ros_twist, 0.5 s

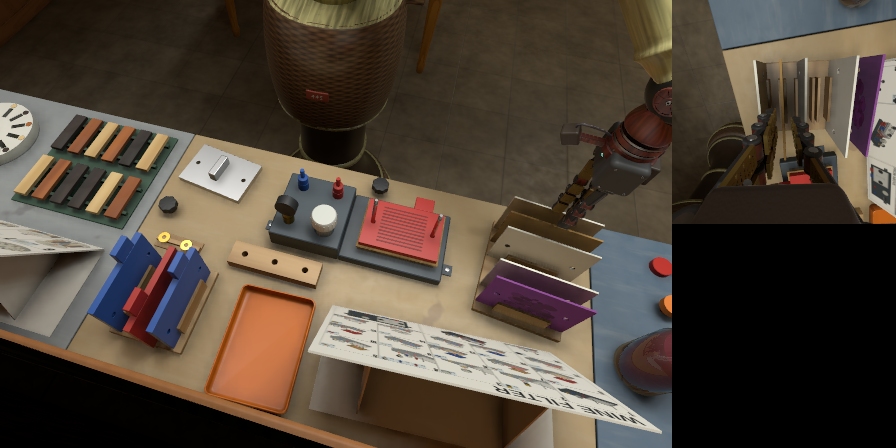R 521 550 178, 1 0 -100, 99 -16 1, 19. Base. Camera 983 227 785, -49 -10 -87, -23 97 2

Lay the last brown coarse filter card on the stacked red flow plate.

twist: {linear: {x: 0.000, y: 0.001, z: -0.005}, angular: {x: 0.00, y: 0.01, z: 0.00}}
gripper: {position: 0.019}
cmd_vel: {linear: {x: 0.000, y: 0.000}, angular: {z: 0.000}}
